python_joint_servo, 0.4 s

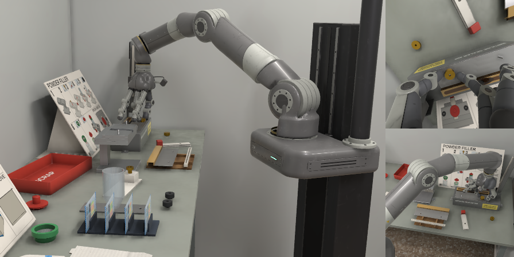R joints 63 53 -7 56 -17 87 -142, 361 -645 99, 4 4 -100, 68 73 5, 30, tips 0 -28 175, 30 115 165, 0 25 178, -30 116 164. Torso joints 691. Base. Camera 819 1273 493, -32 -92 -22, -94 33 2
arm.servo_j([1.096, 0.921, -0.119, 0.970, -0.295, 1.523, -2.479])
arm.gripper.move(0.030)
arm.move_thumb(0.000, -0.028, 0.175)
arm.move_index(0.030, 0.115, 0.165)
arm.move_middle(0.000, 0.025, 0.178)
arm.move_ring(-0.030, 0.116, 0.164)
torso.move(0.691)
base.move(0.000, 0.000, 0.000)

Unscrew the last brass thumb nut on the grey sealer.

arm.servo_j([1.005, 0.885, -0.288, 1.061, -0.113, 1.428, -1.711])
arm.gripper.move(0.032)
arm.move_index(0.030, 0.125, 0.157)
arm.move_middle(0.000, 0.027, 0.178)
arm.move_ring(-0.030, 0.124, 0.158)
